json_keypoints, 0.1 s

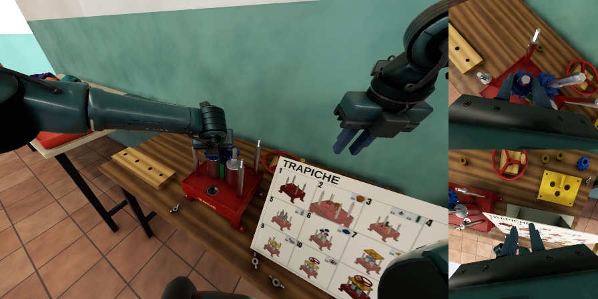R 335 -342 345, 23 -8 -97, -34 -94 0, 24. L 561 -87 228, 63 -11 -77, -18 -98 -1, 36. Base. Head -13 36. Camera 114 -20 552, 79 -18 -59, -23 -97 0
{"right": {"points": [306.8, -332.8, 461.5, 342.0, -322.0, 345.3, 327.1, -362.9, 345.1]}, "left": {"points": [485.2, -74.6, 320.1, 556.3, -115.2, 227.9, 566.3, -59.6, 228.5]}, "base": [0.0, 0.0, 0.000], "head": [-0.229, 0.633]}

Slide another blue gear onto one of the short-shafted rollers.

{"right": {"points": [306.8, -332.8, 461.5, 342.0, -322.0, 345.2, 327.1, -363.0, 345.0]}, "left": {"points": [484.6, -80.3, 318.1, 559.3, -108.0, 225.9, 563.6, -66.0, 226.4]}, "base": [0.1, 0.2, 0.000], "head": [-0.226, 0.633]}
